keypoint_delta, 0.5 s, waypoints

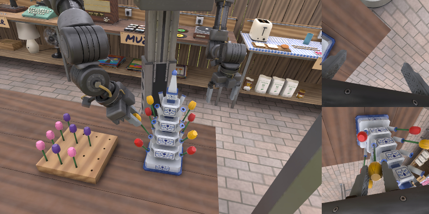R -51 402 483, 49 82 30, -18 -24 95, 26. L 296 469 732, 0 100 0, 96 0 28, 110. Camera 691, 4 59 81, 100 -7 0

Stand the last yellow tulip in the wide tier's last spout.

R502509504500497504503500493 L500500500
